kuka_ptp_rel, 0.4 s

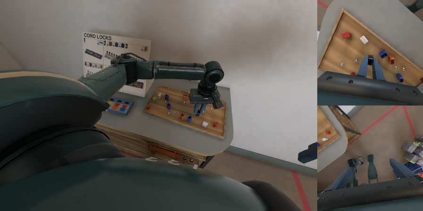R joints 98 50 -76 125 -74 103 -103, 343 -176 1032, 0 0 -100, 0 -100 0, 110. L joints 71 33 -79 89 74 -90 95, 494 143 829, 0 0 -100, -64 77 0, 14. Torso joints 354. Base. Head 40 48. Camera 90 50 1280, 52 43 -74, 64 -77 0

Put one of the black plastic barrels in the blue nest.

R: PTP_REL {A1 -0.12, A2 0.02, A3 -0.08, A4 0.07, A5 -0.16, A6 -0.10, A7 0.00}
L: PTP_REL {A1 1.60, A2 0.25, A3 0.32, A4 0.68, A5 1.38, A6 -1.33, A7 0.36}
L: GRIP(0.0)
SET_torso({t1 1.1})
